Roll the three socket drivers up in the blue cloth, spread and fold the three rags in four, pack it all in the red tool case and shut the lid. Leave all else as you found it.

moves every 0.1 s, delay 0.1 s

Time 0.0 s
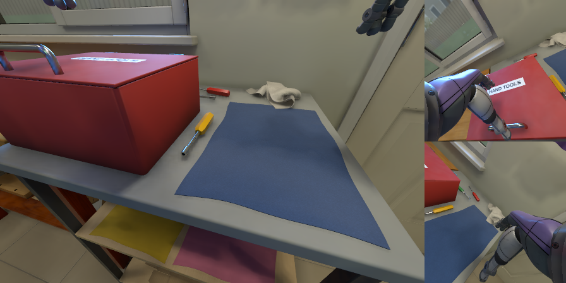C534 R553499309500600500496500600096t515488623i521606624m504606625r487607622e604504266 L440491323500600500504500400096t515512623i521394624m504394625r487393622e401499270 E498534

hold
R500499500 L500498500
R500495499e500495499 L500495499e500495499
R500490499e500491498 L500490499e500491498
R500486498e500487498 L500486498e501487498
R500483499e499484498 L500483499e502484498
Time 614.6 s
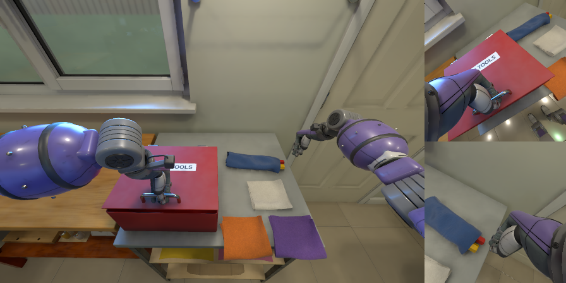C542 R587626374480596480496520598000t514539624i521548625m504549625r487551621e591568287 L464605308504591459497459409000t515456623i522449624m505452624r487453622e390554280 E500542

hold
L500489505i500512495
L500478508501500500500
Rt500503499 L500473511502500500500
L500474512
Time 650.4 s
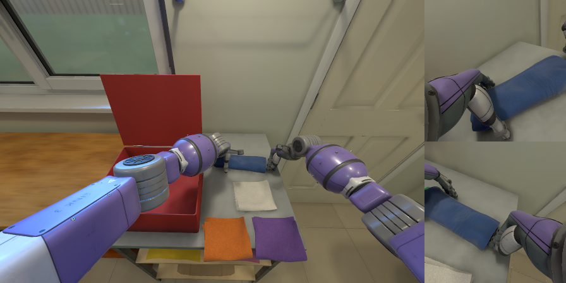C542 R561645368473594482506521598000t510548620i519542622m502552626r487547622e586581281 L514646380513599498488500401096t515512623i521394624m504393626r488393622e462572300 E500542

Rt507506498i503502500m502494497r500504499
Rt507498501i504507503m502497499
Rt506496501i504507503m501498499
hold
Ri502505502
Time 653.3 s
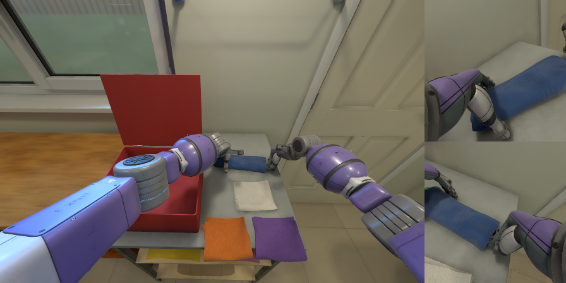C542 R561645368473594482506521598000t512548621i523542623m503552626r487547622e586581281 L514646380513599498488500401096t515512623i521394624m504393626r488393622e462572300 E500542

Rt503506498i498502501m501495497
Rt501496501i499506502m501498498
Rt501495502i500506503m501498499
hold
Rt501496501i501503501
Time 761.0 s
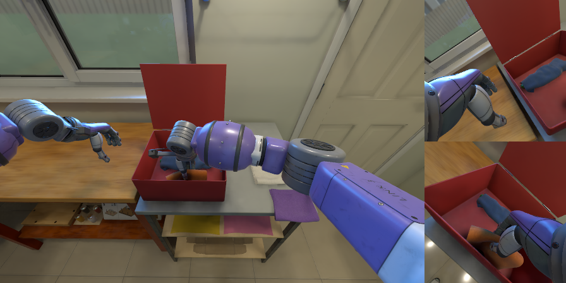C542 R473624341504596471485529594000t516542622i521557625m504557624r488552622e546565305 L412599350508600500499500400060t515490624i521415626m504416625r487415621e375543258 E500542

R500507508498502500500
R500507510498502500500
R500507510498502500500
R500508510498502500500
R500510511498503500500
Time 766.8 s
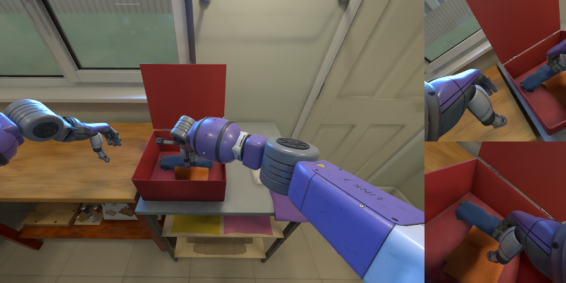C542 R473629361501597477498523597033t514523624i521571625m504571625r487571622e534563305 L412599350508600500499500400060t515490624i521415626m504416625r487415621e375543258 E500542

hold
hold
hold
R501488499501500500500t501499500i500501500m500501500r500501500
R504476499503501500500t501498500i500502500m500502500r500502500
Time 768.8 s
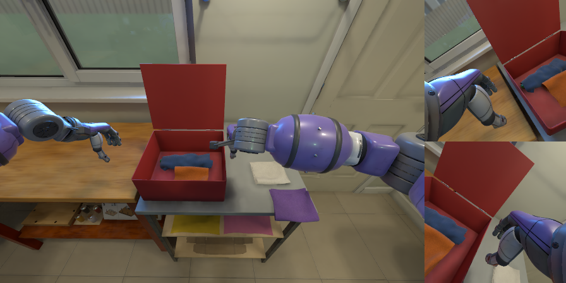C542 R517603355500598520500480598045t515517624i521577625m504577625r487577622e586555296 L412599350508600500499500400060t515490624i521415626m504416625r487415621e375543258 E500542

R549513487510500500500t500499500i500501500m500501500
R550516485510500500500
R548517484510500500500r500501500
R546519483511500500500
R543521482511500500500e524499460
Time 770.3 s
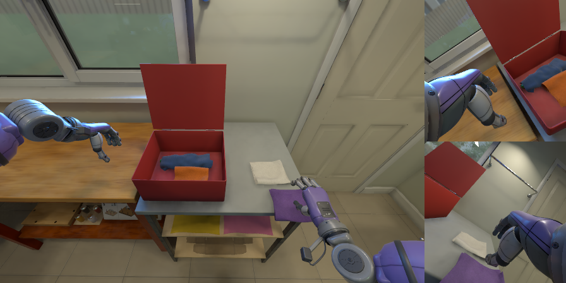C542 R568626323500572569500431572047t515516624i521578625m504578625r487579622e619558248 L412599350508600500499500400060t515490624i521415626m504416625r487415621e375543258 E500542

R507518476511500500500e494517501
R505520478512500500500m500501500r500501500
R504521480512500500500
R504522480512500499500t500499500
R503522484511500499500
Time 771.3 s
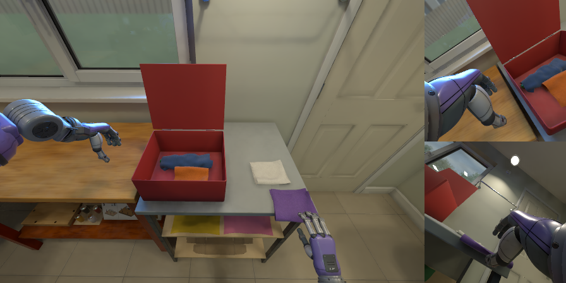C542 R572644307499542591500409542049t515514624i521579625m504579625r487580622e607581247 L412599350508600500499500400060t515490624i521415626m504416625r487415621e375543258 E500542

R500512502503500500500
R500509502502500500500
R500505502
hold
hold
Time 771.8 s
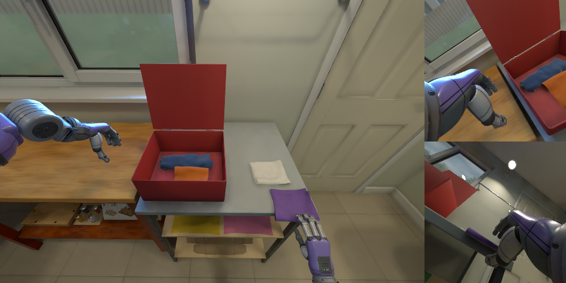C542 R572649308499537593500407537049t515514624i521579625m504579625r487580622e601587248 L412599350508600500499500400060t515490624i521415626m504416625r487415621e375543258 E500542

hold
R500500506
R500500511t500502500i500499500r500499500
R500500514t500501500m500499500
R500500514t500502500i500498500m500498500r500498500
R500500512t501505500i500498500
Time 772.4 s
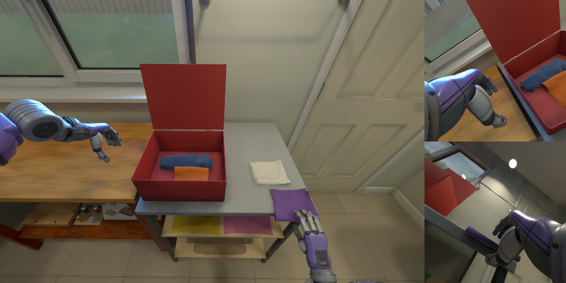C542 R572649313500537593500407537048t515515624i521578625m504579625r487579622e601587249 L412599350508600500499500400060t515490624i521415626m504416625r487415621e375543258 E500542

R500499511t500502500m500498500r500498500
R500499508t500503500i500498500r500497500
R500499505t500507499i500495499m500497499r500495500
R500499502t500504500i500496500m500495500
R500498501t500504500m500498500
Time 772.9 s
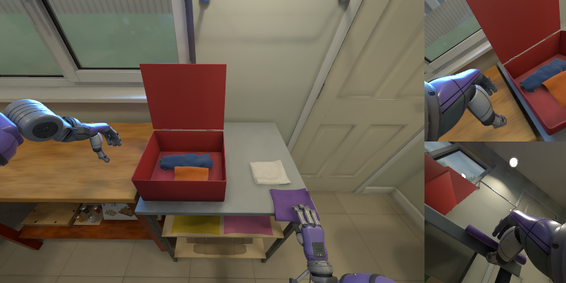C542 R572649317500538593500407538038t515522624i521573625m504575625r487574622e600587251 L412599350508600500499500400060t515490624i521415626m504416625r487415621e375543258 E500542

Rt500499501
Rt500502500i500499500m500499500
Rt501509498i500495499m500497499
R500500499t500502500i500497500m500496500r500497500
Rt500504500m500499500r500494500
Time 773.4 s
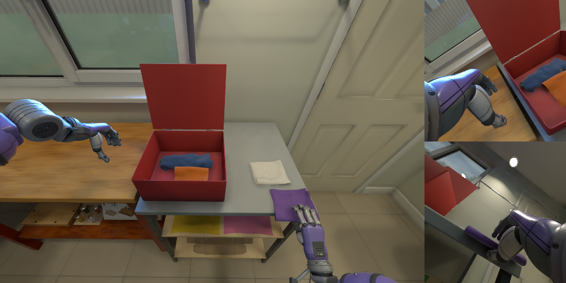C542 R572648317500538593500407538028t516527623i521570625m504571625r487573622e601587251 L412599350508600500499500400060t515490624i521415626m504416625r487415621e375543258 E500542

Rt499496501m500500501r500498500
Rt500502500i500498500m500499500r500496500
Rt500507498i500495499m500497499r500496500
R500500499t500501500i500498500m500496500r500499500
Rt500504499i500498500m500499500r500497500
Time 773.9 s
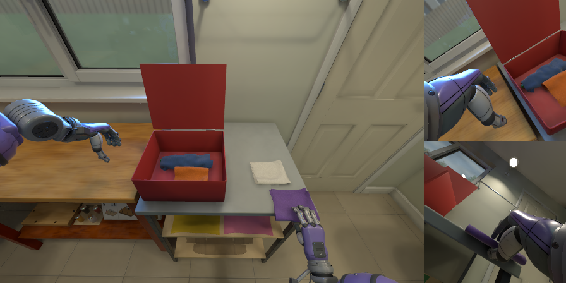C542 R572648317500538593500407538022t515530623i521566625m504569625r487566622e601587251 L412599350508600500499500400060t515490624i521415626m504416625r487415621e375543258 E500542

Rt500496501i500501501m500500501r500501500
Rt500501500i500499500r500497500
Rt500506499i500496499m500498499r500497500
Rt500501501i500498500m500496500r500499500
Rt500503499i500497499m500498499r500497500
Rt500497501i500501501m500499501r500501500
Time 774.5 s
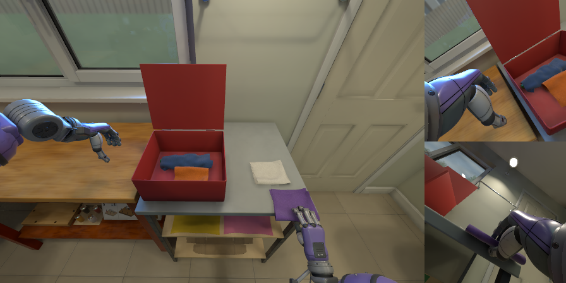C542 R572648317500538593500407538017t515532624i521564625m504566625r487563622e601587251 L412599350508600500499500400060t515490624i521415626m504416625r487415621e375543258 E500542

Rm500499500
R500501499t500499501i500500501r500499500
Ri500499500r500496500
Rt500507498i500495498m500498499r500495500
Rt500501500i500498500m500500501r500499500
Rt500505499i500496499m500499500r500498500
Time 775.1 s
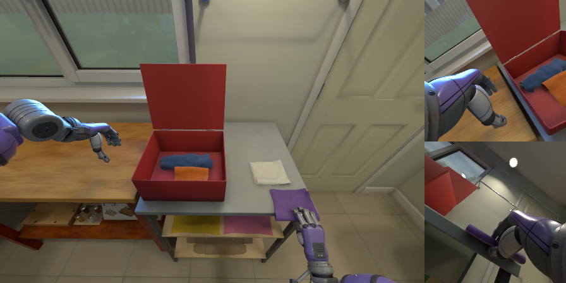C542 R572648317500538593500407538013t515534623i521561625m504564625r487559622e601587251 L412599350508600500499500400060t515490624i521415626m504416625r487415621e375543258 E500542

Rt500498501i500501501r500497500
R500500499t500502501i500496501m500495500r500494500e499499503
Rt500502501i500497501r500494500
Rt500504500i500494500m500495500r500494499
Rt500505500i500493499m500495500r500494499
Rt500505500i500493500m500495500r500494500
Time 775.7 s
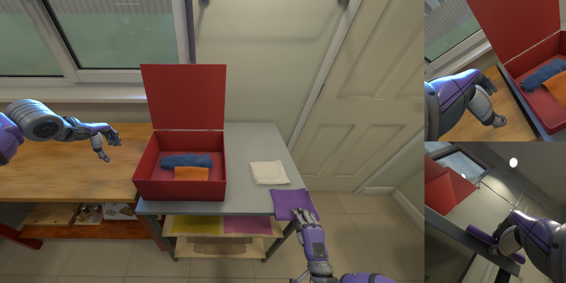C542 R572649317499538593500407538007t515536625i521557626m504559625r487553622e600587252 L412599350508600500499500400060t515490624i521415626m504416625r487415621e375543258 E500542

Rt500505500i500494499m500495500
Rt500507500i500492499m500495500
Rt500505499i500496499m500494500
Rt500504498i499496499m500493499
Rt500508497i499494498m500497498
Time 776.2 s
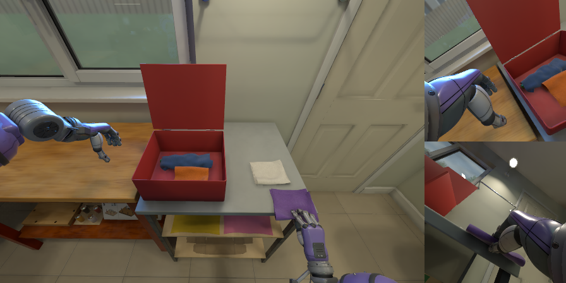C542 R572648317500537593500407537002t515537626i522553627m504554627r487549623e600587252 L412599350508600500499500400060t515490624i521415626m504416625r487415621e375543258 E500542

Rt501516495i499491497m500496497
Rt501523492i499487495m501495496
Rt502526490i498485494m501493496
hold
hold
R500502499t502525491r501495498
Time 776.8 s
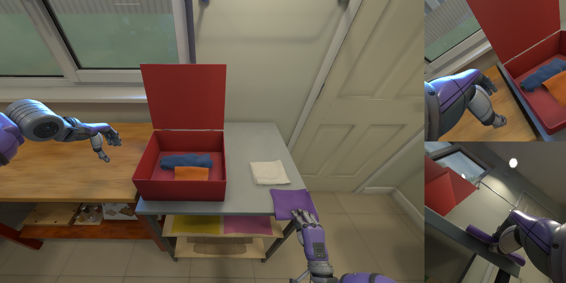C542 R572648317500537593500407537001t515538625i521553626m504553626r487549623e601587252 L412599350508600500499500400060t515490624i521415626m504416625r487415621e375543258 E500542

R500503499
R500503499
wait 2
R500497500498500500500
R500492501495500500500
R500487502494500500500
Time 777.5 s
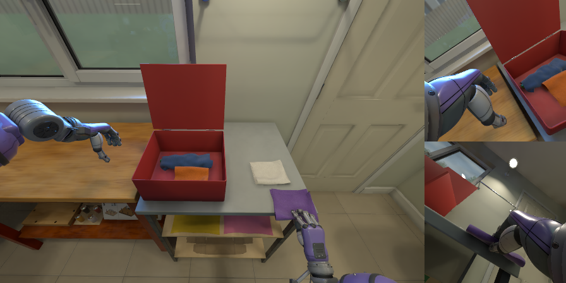C542 R572648316500538593499407538000t515538626i521553627m504554626r486548623e601587251 L412599350508600500499500400060t515490624i521415626m504416625r487415621e375543258 E500542

R500483503493500500500
R500481505492500500500
R501482508491500500500r501499499
R500483509492500500500
R500485509493499500500
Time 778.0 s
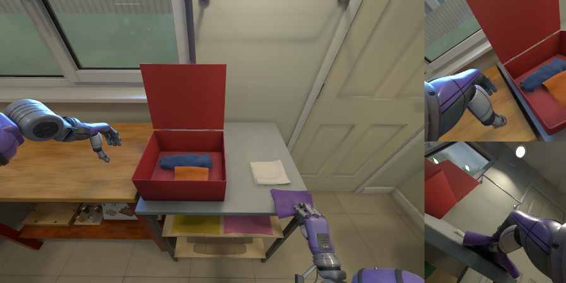C542 R572640318500550587500413550000t515538626i521553626m504554626r488545621e610576251 L412599350508600500499500400060t515490624i521415626m504416625r487415621e375543258 E500542

R499491506
hold
R500500500500500501500
hold
R500500500
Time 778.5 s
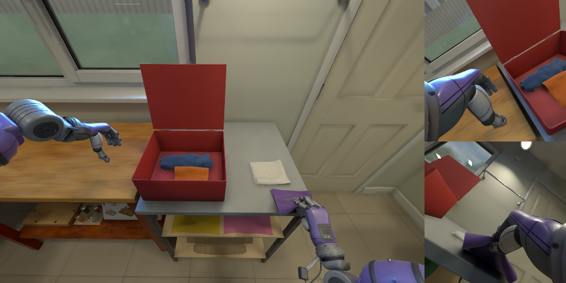C542 R572636321499555583499417555000t515538626i521553626m504554626r488545621e613571250 L412599350508600500499500400060t515490624i521415626m504416625r487415621e375543258 E500542

hold
hold
R500494506495500500500
R500486513490500499500
R500479518487501499500
R499476519485500500500
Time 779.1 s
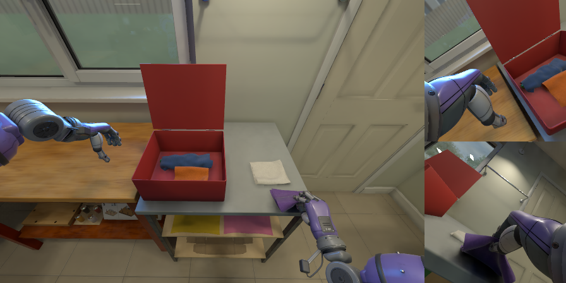C542 R572633324500563578499422563000t515538626i521553626m504554626r488545621e615567250 L412599350508600500499500400060t515490624i521415626m504416625r487415621e375543258 E500542

R499475519484500500500
R498474520484500500500
R497475519485500500500
R496474518485500500500
R495476517485500500500
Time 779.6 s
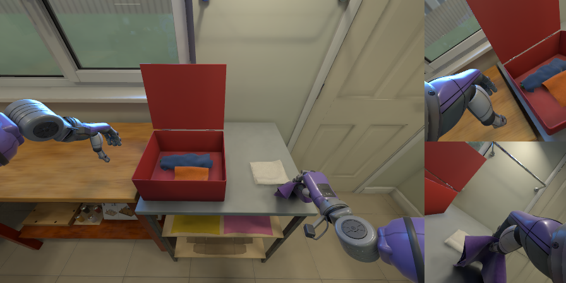C542 R571621333500582558500442582000t515538626i521553626m504554626r488545621e620553249 L412599350508600500499500400060t515490624i521415626m504416625r487415621e375543258 E500542

R494475517485500500500
R492475516485500500500
R490475517486500500500
R486476517486500501500e496491521
R484475517487500500500e493491526
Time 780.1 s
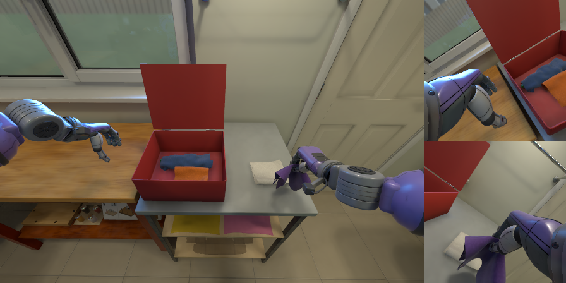C542 R567608342500594535500465594000t515538626i521553626m504554626r488545621e620547253 L412599350508600500499500400060t515490624i521415626m504416625r487415621e375543258 E500542

R479474517487500500500
R477476516488500500500
R478480513490500500500
R482483511492500500500
R490491506
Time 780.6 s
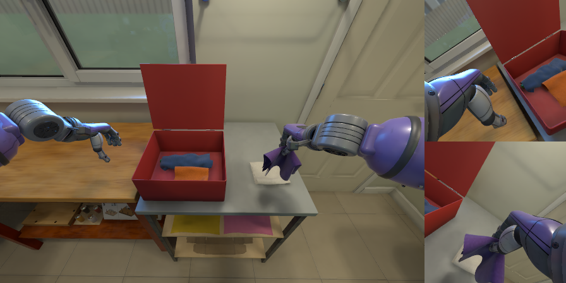C542 R556596349500599515500485599000t515538626i521553626m504554626r488545621e615543267 L412599350508600500499500400060t515490624i521415626m504416625r487415621e375543258 E500542

R497497502
hold
hold
hold
hold
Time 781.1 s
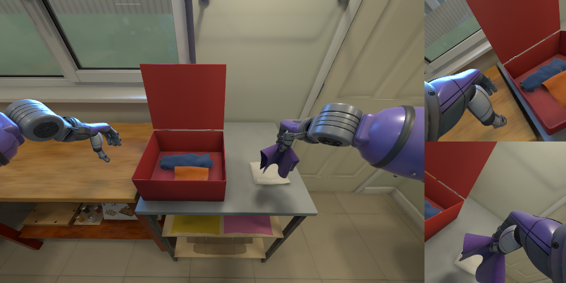C542 R554595350500599513500487599000t515538626i521553626m504554626r488545621e613543271 L412599350508600500499500400060t515490624i521415626m504416625r487415621e375543258 E500542

hold
hold
hold
hold
hold
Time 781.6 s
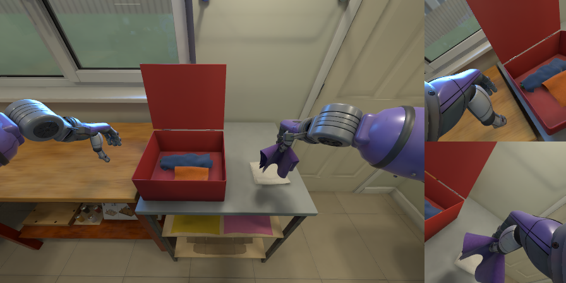C542 R554595350500599513500487599000t515538626i521553626m504554626r488545621e613543271 L412599350508600500499500400060t515490624i521415626m504416625r487415621e375543258 E500542

hold
hold
hold
hold
hold
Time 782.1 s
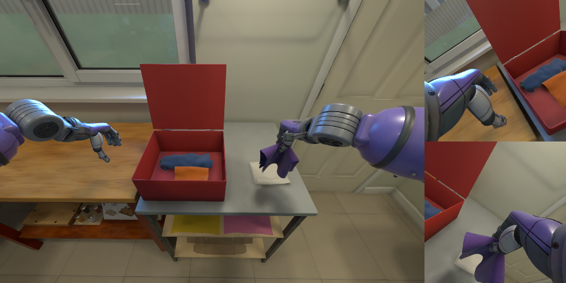C542 R554595350500599513500487599000t515538626i521553626m504554626r488545621e613543271 L412599350508600500499500400060t515490624i521415626m504416625r487415621e375543258 E500542

hold
hold
hold
hold
hold
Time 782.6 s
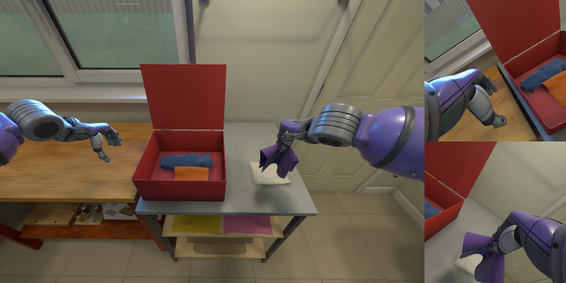C542 R554595350500599513500487599000t515538626i521553626m504554626r488545621e613543271 L412599350508600500499500400060t515490624i521415626m504416625r487415621e375543258 E500542

hold
hold
hold
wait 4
R489493502498500500500
R479486505496500500500
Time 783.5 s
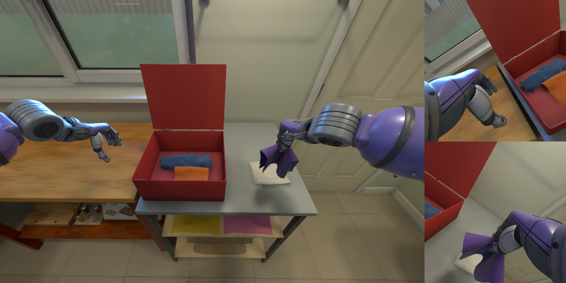C542 R554595350500599513500487599000t515538626i521553626m504554626r488545621e613543271 L412599350508600500499500400060t515490624i521415626m504416625r487415621e375543258 E500542

R470481508494500500500
R466480508493500500500e478490532
R464480507494500500500e475489532
R465483506495500499500e474490530
R467486505495500500500
